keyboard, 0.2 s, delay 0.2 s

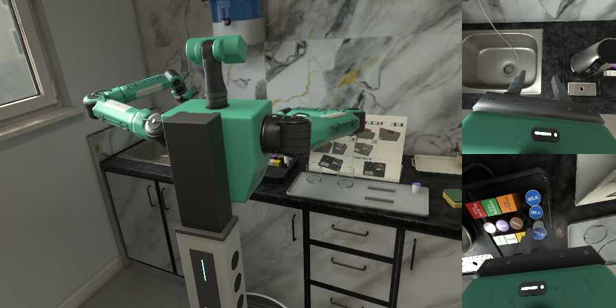R 213 722 1613, 0 100 0, 87 0 -49, 29. L -258 460 1777, 24 81 53, 79 15 -59, 56. Base. Camera 804, -4 39 92, 99 10 0

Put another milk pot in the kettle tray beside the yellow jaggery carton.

R> f8 x3
